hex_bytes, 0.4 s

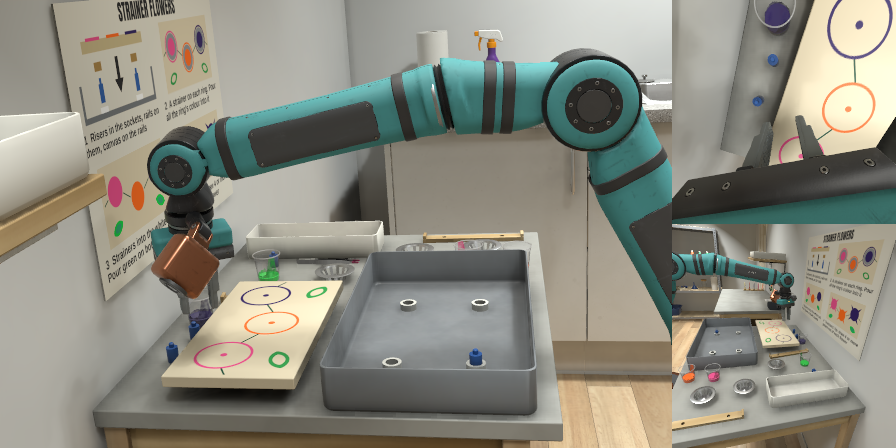R -245 448 1142, -5 99 11, 94 1 35, 33. Camera 550, -2 29 96, 100 8 0

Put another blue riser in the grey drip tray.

90769098F8268155CAB44
